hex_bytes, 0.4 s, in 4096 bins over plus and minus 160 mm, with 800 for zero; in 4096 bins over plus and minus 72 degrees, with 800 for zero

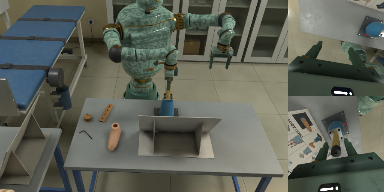R 157 894 1221, 1 100 -1, 16 1 99, 50. L 450 805 1290, 0 100 -1, -100 0 3, 85. Base. Camera 1868, 1 62 78, 100 -1 0

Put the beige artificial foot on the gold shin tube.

7FA8026C18008008008B38008008008008008003A8800800800
